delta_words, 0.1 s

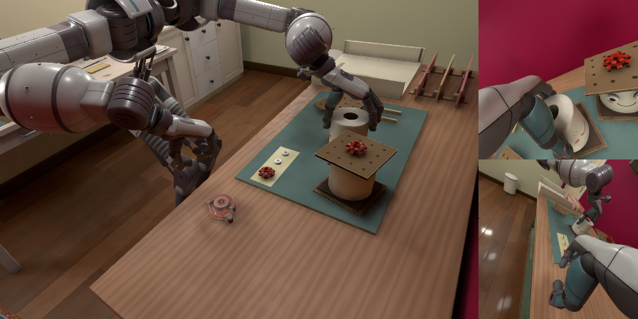R -153 494 630, 0 100 0, 89 0 46, 18, tips 24 31 133, 25 85 135, 9 54 93. L 277 492 761, 8 100 -4, -95 9 30, 104, tips 20 6 153, 31 -119 155, 6 -118 154. Base. Camera 1396, -6 61 79, 100 9 0

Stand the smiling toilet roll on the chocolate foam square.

R right 0 tipaway 0 close 1t500500500i500499500m500500500 L down 3 away 1 tipaway 0 open 5t500503500i500496500m500495500 B500500500
